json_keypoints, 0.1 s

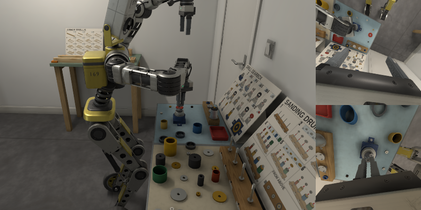R 361 -184 104, 0 0 -100, -97 -26 1, 12. L 401 -47 452, 0 0 -100, 0 100 0, 110. Base. Camera 83 -1243 613, 13 89 -43, 99 -15 0
{"right": {"points": [361.4, -183.2, 224.2, 376.2, -179.5, 104.1, 345.4, -187.8, 104.3]}, "left": {"points": [401.1, -46.8, 572.2, 401.2, 18.1, 452.1, 401.3, -111.9, 452.2]}, "base": [0.0, 0.0, 0.000]}

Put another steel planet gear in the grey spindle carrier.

{"right": {"points": [355.4, -171.2, 223.2, 365.0, -167.7, 103.2, 346.0, -174.1, 103.2]}, "left": {"points": [401.1, -46.9, 572.2, 401.2, 18.0, 452.2, 401.2, -112.0, 452.3]}, "base": [0.1, 0.0, 0.000]}
